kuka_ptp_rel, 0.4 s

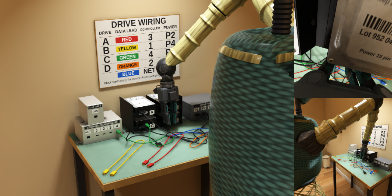R joints 128 19 27 103 -43 -47 46, 713 -144 52, -13 2 -99, -10 -100 0, 23. Torso joints 596. Base. Camera -494 692 619, 82 -49 -30, -52 -85 -3

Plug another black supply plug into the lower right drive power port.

PTP_REL {A1 0.53, A2 0.15, A3 -0.18, A4 0.68, A5 0.02, A6 0.14, A7 0.11}
GRIP(13.3)
